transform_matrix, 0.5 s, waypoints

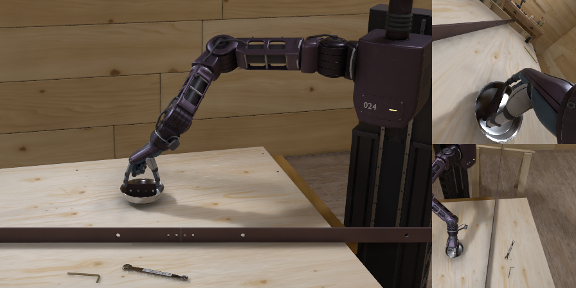R 461 -536 55, 7 4 -100, 52 -85 0, 53, tips 13 -5 105, 13 83 105, 6 38 52, -8 36 47, -18 35 43. Camera 1873 494 886, -80 -46 -38, -50 87 2
matrix: 0.849 0.524 0.071 0.461 0.522 -0.852 0.041 -0.536 0.082 0.002 -0.997 0.055; gripper: 0.053; thumb: 0.013 -0.005 0.105; index: 0.013 0.083 0.105; middle: 0.006 0.038 0.052; ring: -0.008 0.036 0.047; little: -0.018 0.035 0.043

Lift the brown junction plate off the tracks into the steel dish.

matrix: 0.842 0.523 0.134 0.458 0.516 -0.852 0.082 -0.537 0.158 0.000 -0.988 0.055; gripper: 0.038; thumb: 0.013 0.009 0.107; index: 0.013 0.069 0.107; ring: -0.008 0.035 0.047; little: -0.018 0.035 0.042
